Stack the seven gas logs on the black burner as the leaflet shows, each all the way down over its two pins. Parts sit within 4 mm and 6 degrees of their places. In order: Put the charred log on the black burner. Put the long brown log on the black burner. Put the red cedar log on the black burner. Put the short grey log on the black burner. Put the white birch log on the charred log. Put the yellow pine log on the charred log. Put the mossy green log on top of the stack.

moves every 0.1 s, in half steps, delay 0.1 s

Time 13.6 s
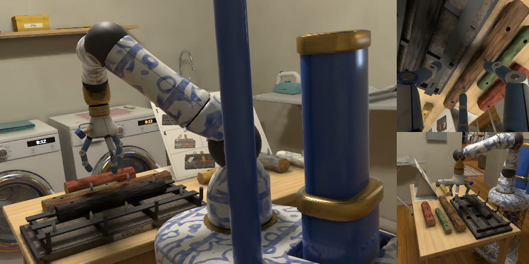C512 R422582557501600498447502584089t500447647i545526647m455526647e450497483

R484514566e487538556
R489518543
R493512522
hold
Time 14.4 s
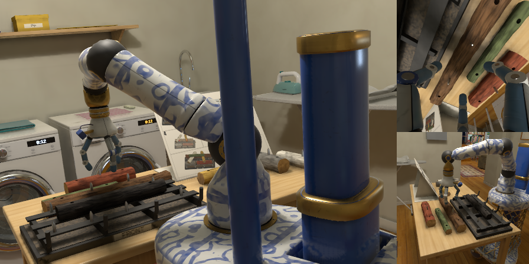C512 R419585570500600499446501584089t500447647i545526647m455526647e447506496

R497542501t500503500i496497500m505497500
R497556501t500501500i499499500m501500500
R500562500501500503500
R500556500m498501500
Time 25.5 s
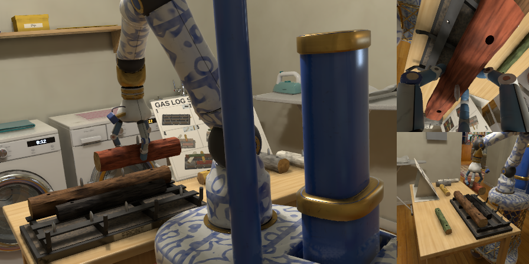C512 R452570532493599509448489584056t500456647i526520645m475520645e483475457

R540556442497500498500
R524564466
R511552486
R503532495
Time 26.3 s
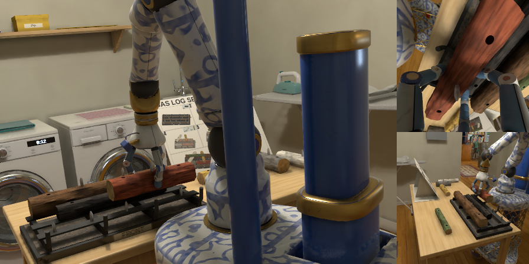C512 R458585523494600508448490585056t500457647i526520645m475520645e485475456

R499508502500500496500
R499514502
R500516500
R500516500
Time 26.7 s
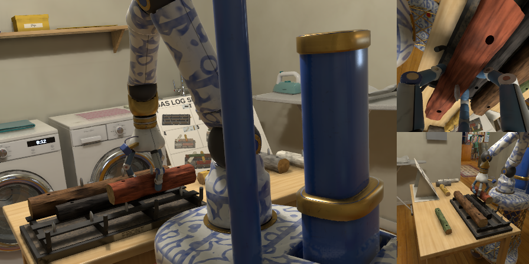C512 R458587524496600508447491585056t500457647i526520645m475520645e483475457

R500516500
R500518500
R500520500
R500518500
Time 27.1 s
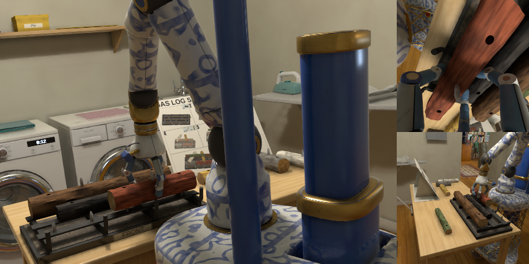C512 R458591524496600508448491585056t500457647i526520645m475520645e481476460

R500514500
hold
R502500501498500499500
hold
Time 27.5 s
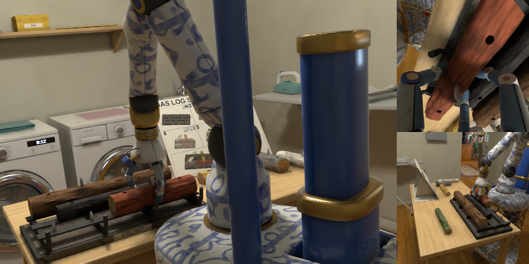C512 R458594524496600508448491585056t500457647i526520645m475520645e480476462

R500498500
R500500500i493492498m506492497
Rt500510498i499496499m501496499
R500498500t500500499i510502502m490502501
R500496500t500493500i518506502m482507502
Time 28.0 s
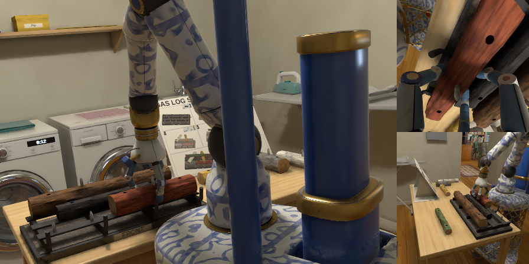C512 R458594524496600507448492585057t500456647i526520645m474520645e479476463

R500492500t500492500i519507501m481507501
R503472502t500492500i513505500m485505500
R511452505t500497500i505502500m494501500
R529438521500492500500i501500500
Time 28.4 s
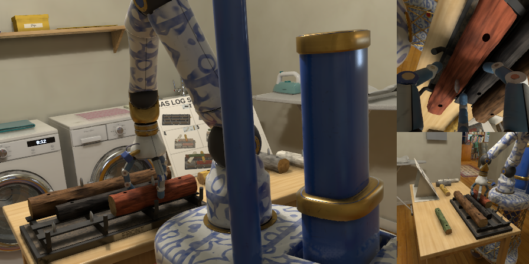C512 R459590524496600507448492585088t500448647i544526646m455527647e481476461

R548436540501484498500t500501500i500499500m501499500
R562452559499476497500
R570474569499470497500
R574490577499466497500
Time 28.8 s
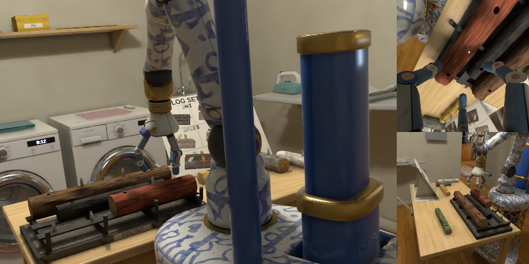C512 R469579534495600507436492577088t500448646i545526646m455526647e491472462

R575498575499464494500
R571502574500464496500e643498607
R567502574501464498500
R564506570502462497500
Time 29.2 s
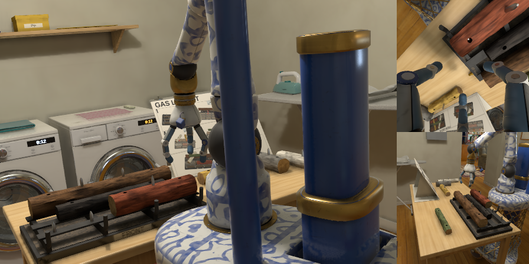C512 R485578550495600504418493557087t500448646i545526646m455526647e513470483

R565504568502462497500
R564502567500464496500
R564504567500464496500e554532549
R562504566500464496500e549532546
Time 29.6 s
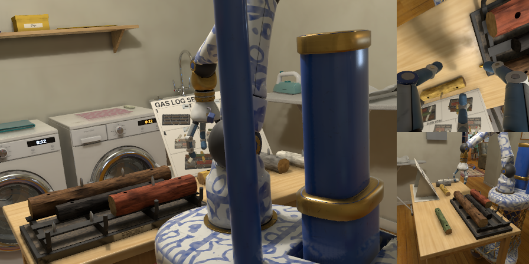C512 R498579564495600503406495532087t500448646i545526646m455526647e533476498

R562504566502462497500e550536544
R564504567502462497500e547540542
R562504566500464496500e542542542
R564502567500464496500e539544542
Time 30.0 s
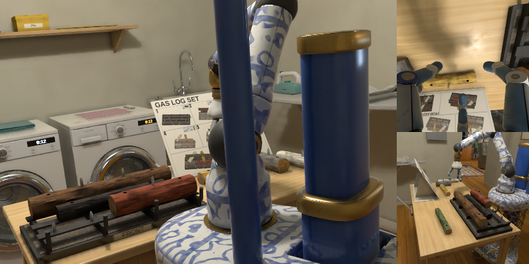C512 R512580579496600502400496505087t500448646i545526646m455526647e544484508

R565502568501462498500e537548543
R569504571501462498500
R569504573500464496500
R570504576500464496500
